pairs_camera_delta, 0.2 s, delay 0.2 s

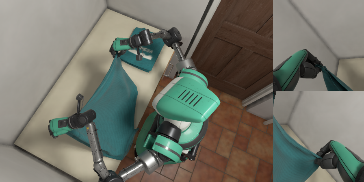R -112 -194 1088, -30 33 90, -95 -17 -25, 0, tips 14 42 125, 21 53 126, 6 52 126, -12 47 121, -28 49 110. L -380 175 943, -40 40 82, 89 -1 45, 0, tips 16 -47 122, 23 -55 127, 3 -46 125, -13 -47 122, -28 -49 109. Base. Camera 2187, 2 -35 -93

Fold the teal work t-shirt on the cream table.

R: position x=-44 y=-9 z=+28 rotation rx=+0.2 ry=-0.8 rz=+2.6 thumb thumb_x=+6 thumb_y=+39 thumb_z=-22 index index_x=-2 index_y=-23 index_z=-11 middle middle_x=-1 middle_y=-12 middle_z=-6 ring ring_x=+0 ring_y=+0 ring_z=+0 little little_x=+0 little_y=+1 little_z=+0 | L: position x=-34 y=-11 z=+16 rotation rx=+0.0 ry=+0.0 rz=+2.4 thumb thumb_x=+3 thumb_y=-30 thumb_z=-17 index index_x=-5 index_y=+29 index_z=-14 middle middle_x=+2 middle_y=+9 middle_z=-5 ring ring_x=+0 ring_y=-1 ring_z=+0 little little_x=+0 little_y=+0 little_z=+0
